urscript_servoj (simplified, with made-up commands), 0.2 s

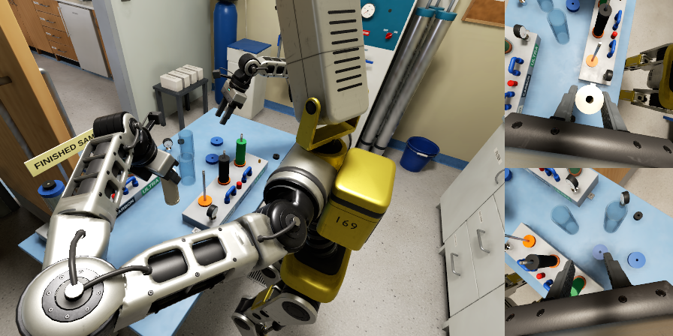R joints 105 66 -92 116 -80 69 0, 446 -204 224, 30 36 -88, 77 -64 0, 48. L joints 124 64 -107 119 -54 72 -36, 361 162 260, 1 -46 -89, -100 -2 0, 38. Torso joints 440. Base. Camera -17 498 717, 31 -69 -66, -88 -47 8
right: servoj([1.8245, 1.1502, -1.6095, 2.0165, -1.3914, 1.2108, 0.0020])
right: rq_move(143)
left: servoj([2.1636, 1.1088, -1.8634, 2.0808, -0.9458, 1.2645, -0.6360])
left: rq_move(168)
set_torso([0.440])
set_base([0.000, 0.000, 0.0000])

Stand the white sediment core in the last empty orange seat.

right: servoj([1.8257, 1.1501, -1.6085, 2.0154, -1.3893, 1.2120, 0.0010])
left: servoj([2.2122, 0.9477, -1.8554, 2.0705, -0.9007, 1.1840, -0.5151])
left: rq_move(183)
set_base([0.000, 0.000, -0.0001])
